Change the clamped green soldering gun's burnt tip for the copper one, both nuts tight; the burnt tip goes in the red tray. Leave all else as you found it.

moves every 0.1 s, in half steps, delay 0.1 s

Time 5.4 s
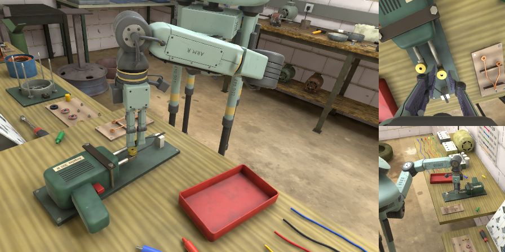C532 R479593381500600500453500588028e559555416

R500500500500500500500
hold
hold
hold
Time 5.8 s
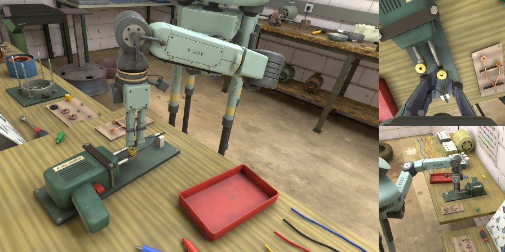C532 R479593381500600500453500588020e559555416

R500500500500500500492
hold
hold
hold
R498500500500468500500
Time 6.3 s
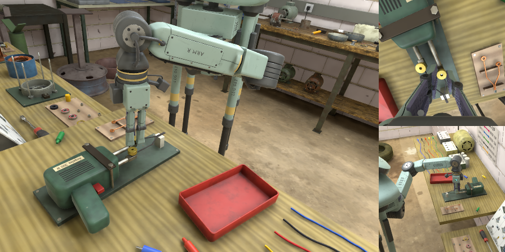C532 R479593381500600500453500588019e559555416

R498500500500432500500
R500500500500404500500
R500500500500388500500
R500500500500386500500
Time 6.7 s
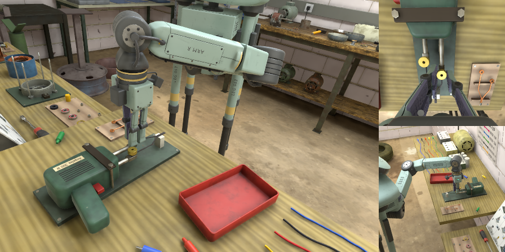C532 R479593381500600500414500550019e560551418

R500500500500382500500
R500500500500382500500e499462516
R500500500500380500500
R500500500500382500500e500492504
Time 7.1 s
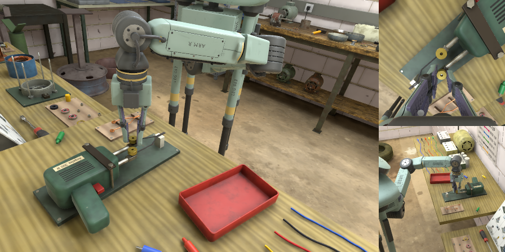C532 R479593381500600500407500464019e559543421

R500500500500384500500
R500500500500384500500e500504498
R500500500500382500500
R500500500500380500500e500508496
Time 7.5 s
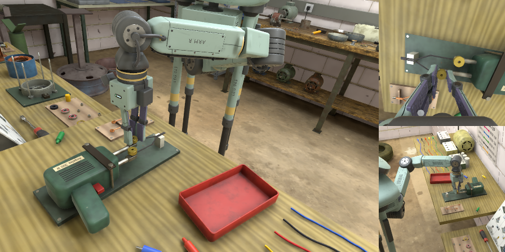C532 R479593381500600500469500405019e559543421

R500500500500382500500
R500500500500382500500e500504498
R500500500500380500500e500502500
R500500500500382500500e502506498
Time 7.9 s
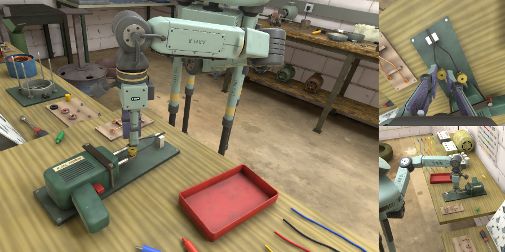C532 R479593381500600500554500416019e559543421

R500500500500382500500e502500500
R500500500500382500500e500504498
R500500500500382500500e500500500
R500500500500382500500e500498502
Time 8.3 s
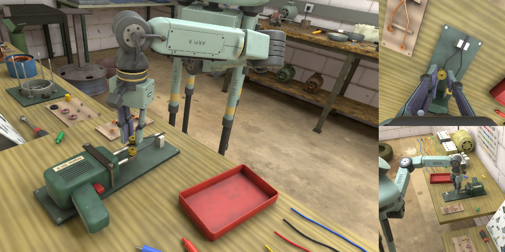C532 R479593381500600500600500490019e560544420

R500500500500382500500e500498502
R500500500500384500500e500500500
R500500500500382500500e500502498
R498500500500382500500
